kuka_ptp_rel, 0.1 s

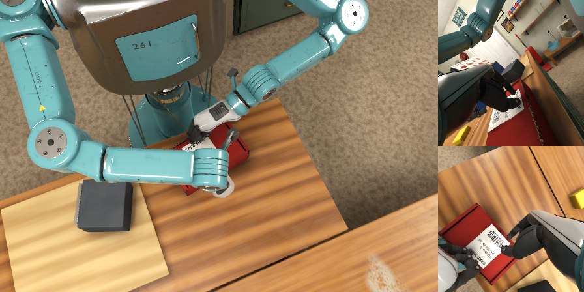R joints 89 7 -85 73 87 -92 47, 453 3 104, -67 -16 -73, 68 28 -68, 10, tips 15 29 124, 16 65 125, 6 43 74. L joints 55 49 -77 129 59 -28 -4, 353 9 79, 9 -42 -90, -19 88 -43, 4, tips 15 -33 124, 16 -60 125, 6 -43 75. Torso joints 270. Base. Camera 705 -64 930, -34 13 -93, 37 93 -1

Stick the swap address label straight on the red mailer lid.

R: PTP_REL {A1 -0.52, A2 2.55, A3 0.82, A4 3.64, A5 -0.80, A6 2.06, A7 -1.86}
R: GRIP(10.5)
L: PTP_REL {A1 -0.02, A2 0.00, A3 0.02, A4 0.03, A5 -0.05, A6 -0.02, A7 0.04}
L: GRIP(18.7)
